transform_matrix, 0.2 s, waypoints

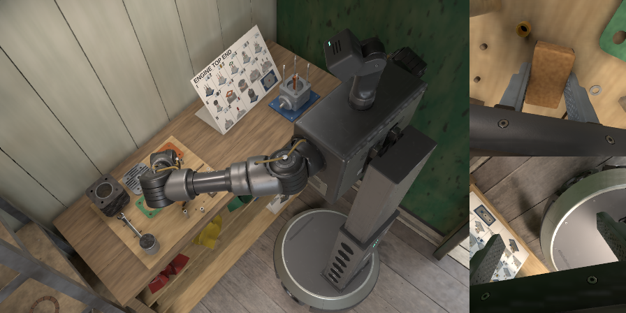R 107 -323 538, 0 0 -100, -97 26 0, 110. L 475 442 879, 0 0 -100, 97 26 0, 39. Base. Camera -280 655 2332, 44 -29 -85, -67 -74 -9
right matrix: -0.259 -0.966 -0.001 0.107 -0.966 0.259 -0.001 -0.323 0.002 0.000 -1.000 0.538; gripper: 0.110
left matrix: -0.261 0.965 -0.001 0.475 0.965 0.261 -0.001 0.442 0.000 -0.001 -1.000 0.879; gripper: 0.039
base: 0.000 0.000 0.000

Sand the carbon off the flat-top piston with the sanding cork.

left matrix: -0.272 0.962 -0.004 0.474 0.962 0.272 -0.012 0.442 -0.010 -0.007 -1.000 0.896; gripper: 0.030
base: 0.000 0.000 0.001
